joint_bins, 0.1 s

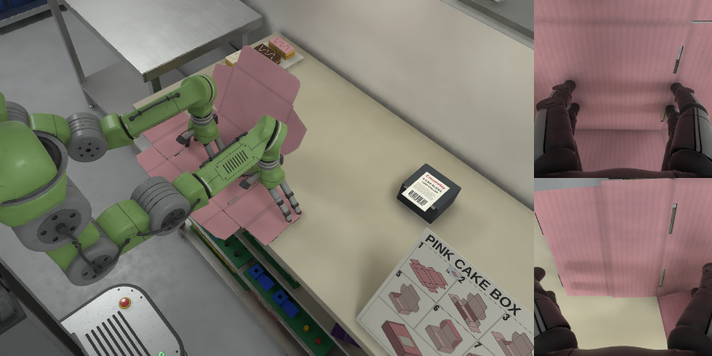R joints -2 6 65 26 40 -118 -52, 575 -183 903, 1 0 -100, -6 100 0, 126, tips 19 -101 127, 18 103 128, -18 101 129, -18 -103 129. L joints -17 11 37 58 50 -134 -20, 542 54 895, 0 0 -100, -5 100 0, 126, tips 18 73 147, 18 -73 147, -18 -74 147, -18 75 147. Torso joints 760. Base. Camera 64 -734 1958, 41 45 -79, 75 -66 2

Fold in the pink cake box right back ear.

126 138 118 124 125 134 127 255 128 128 128 128 128 128 128 129 128 128 128 128 128 128 128 128 128 128 128 233 128 129 128 128 128 128 128 128 128 128 128 128 128 128 128 128
